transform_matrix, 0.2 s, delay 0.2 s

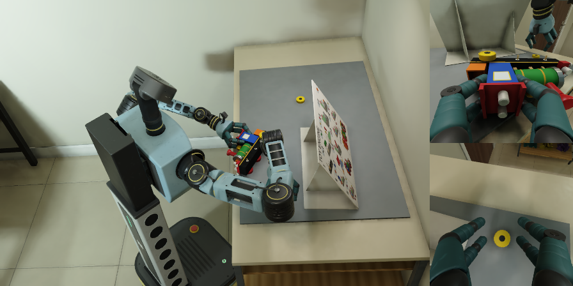R 300 -371 850, -26 -50 -83, -89 46 0, 52, tips 19 -34 131, 19 34 131, -19 34 131, -19 -34 131. L 402 -35 825, 27 -94 -19, -96 -28 3, 38, tips 19 27 131, 19 -27 130, -19 -27 131, -19 27 131. Base. Camera -373 -1099 2213, 35 59 -72, 78 -61 -13
right matrix: -0.383 -0.887 -0.257 0.300 -0.733 0.462 -0.499 -0.371 0.561 -0.003 -0.828 0.850; gripper: 0.052; thumb: 0.019 -0.034 0.131; index: 0.019 0.034 0.131; middle: -0.019 0.034 0.131; ring: -0.019 -0.034 0.131
left matrix: 0.081 -0.960 0.266 0.402 -0.174 -0.277 -0.945 -0.035 0.981 0.030 -0.190 0.825; gripper: 0.038; thumb: 0.019 0.027 0.131; index: 0.019 -0.027 0.130; middle: -0.019 -0.027 0.131; ring: -0.019 0.027 0.131
base: 0.000 0.000 0.000

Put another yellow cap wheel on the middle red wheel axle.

right matrix: -0.400 -0.872 -0.281 0.297 -0.712 0.489 -0.504 -0.373 0.577 -0.001 -0.817 0.846; index: 0.019 0.035 0.131
left matrix: 0.081 -0.960 0.266 0.402 -0.173 -0.277 -0.945 -0.035 0.982 0.031 -0.188 0.825; gripper: 0.023; thumb: 0.019 0.017 0.128; index: 0.019 -0.009 0.125; middle: -0.019 -0.008 0.125; ring: -0.019 0.009 0.126
